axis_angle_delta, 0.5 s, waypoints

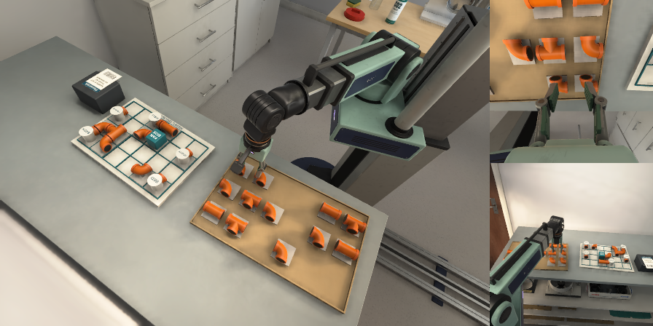R 386 440 103, 1 0 -100, 97 -24 1, 46. Base. Camera 361 837 711, 6 -56 -83, -96 -25 10

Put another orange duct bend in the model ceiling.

position: -3.8 0.3 -2.9; rotation: -0.15 0.73 0.67 0.7
base: 0.0 0.0 0.0
